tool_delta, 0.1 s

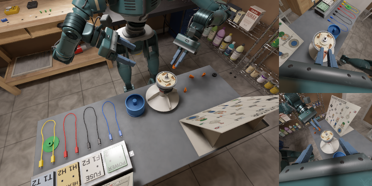R -40 324 396, 83 56 2, 2 0 -100, 88. L 157 425 447, -47 76 -45, -69 0 72, 13. Base. Camera 676, -3 83 55, 100 3 0

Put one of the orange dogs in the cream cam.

R500500500500500500500 L529517522493500508496
